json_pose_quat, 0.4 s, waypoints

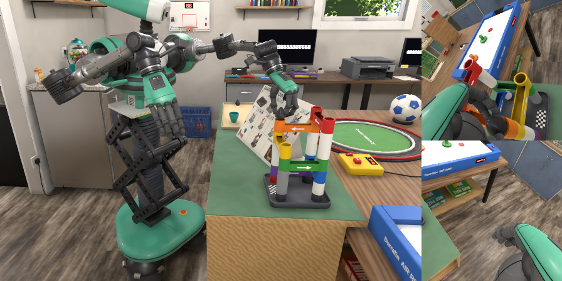R 559 -349 1074, -8 33 -94, 85 -47 -24, 96, tips 15 -12 123, 21 106 124, 4 106 125, -13 107 122, -28 104 102. L 711 6 1039, -4 1 -100, -98 17 4, 27, tips 14 -24 124, 25 -65 125, 5 -66 124, -10 -43 56, -22 -41 51. Base. Camera 1132 -892 1338, -58 72 -38, 78 63 0
{"right": {"position": [0.559, -0.349, 1.074], "rotation": [0.167, -0.857, -0.485, -0.050], "gripper": 0.096, "thumb": [0.015, -0.012, 0.123], "index": [0.021, 0.106, 0.124], "middle": [0.004, 0.106, 0.125], "ring": [-0.013, 0.107, 0.122], "little": [-0.028, 0.104, 0.102]}, "left": {"position": [0.711, 0.006, 1.039], "rotation": [0.014, 0.644, -0.765, -0.016], "gripper": 0.027, "thumb": [0.014, -0.024, 0.124], "index": [0.025, -0.065, 0.125], "middle": [0.005, -0.066, 0.124], "ring": [-0.010, -0.043, 0.056], "little": [-0.022, -0.041, 0.051]}, "base": [0.000, 0.000, 0.000]}

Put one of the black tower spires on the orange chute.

{"right": {"position": [0.560, -0.349, 1.074]}, "left": {"position": [0.712, 0.004, 1.039], "rotation": [0.015, 0.644, -0.764, -0.017], "gripper": 0.012, "thumb": [0.017, -0.060, 0.110], "index": [0.021, -0.047, 0.118], "middle": [0.005, -0.049, 0.117], "little": [-0.022, -0.042, 0.052]}}
